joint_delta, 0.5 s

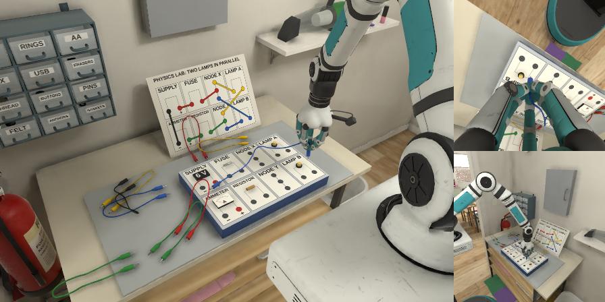R joints 28 43 105 1 31 -97, 517 -236 174, 0 1 -100, 37 93 1, 1, tips 0 -8 146, 8 -3 147, 5 8 147, -4 8 147, -7 -3 147. Torso joints 856. Base. Camera -42 413 811, 66 -41 -63, -52 -85 1

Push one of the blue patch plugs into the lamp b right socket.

R542565468495466463499t500509494i486505490m490487490r506490494l512505493 B500500500
